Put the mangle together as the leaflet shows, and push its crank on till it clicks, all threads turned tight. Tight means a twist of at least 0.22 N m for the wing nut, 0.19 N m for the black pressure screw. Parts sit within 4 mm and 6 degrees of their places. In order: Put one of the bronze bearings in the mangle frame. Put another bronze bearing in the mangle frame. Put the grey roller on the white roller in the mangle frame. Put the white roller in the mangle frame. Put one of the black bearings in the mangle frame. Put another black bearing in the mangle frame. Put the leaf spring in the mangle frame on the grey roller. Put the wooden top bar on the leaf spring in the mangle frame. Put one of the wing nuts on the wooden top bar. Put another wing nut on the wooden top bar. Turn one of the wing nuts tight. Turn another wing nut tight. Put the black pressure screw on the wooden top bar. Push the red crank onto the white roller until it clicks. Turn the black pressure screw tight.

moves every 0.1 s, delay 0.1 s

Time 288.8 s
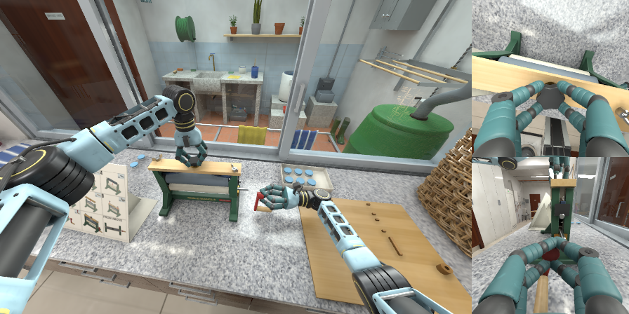C540 R527634346400499509509499600000t520503627i519510633m481505629r481494629e579614267 L461597359501600499599499511017t519517629i519483629m481483630r481519630e416555298

L499498499501544500500t499478489i500535478m500536477r500463477
L499498499501560500500t499475487i500539474m500539473r500459472
L498498499501570499500t499473485i500540471m500541470r500457469e502497501
L498498498501575499500
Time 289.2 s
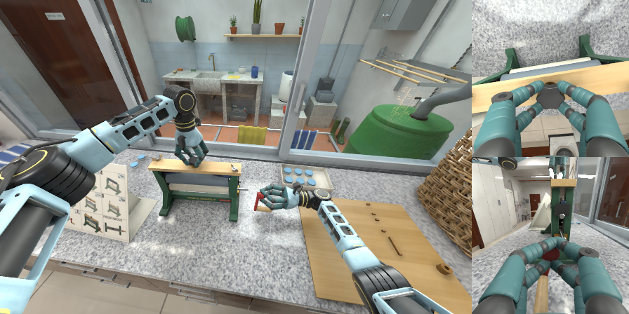C540 R527634346400499509509499600000t520503627i519510633m481505629r481494629e579614267 L461597359500600499590499456017t519517629i519483629m481483630r481519630e416555298

L498498498501577499500
L498498498501578499500i500540472m500540471
L498498499501578499500e501498499
Re500500502 L498498499501578499500
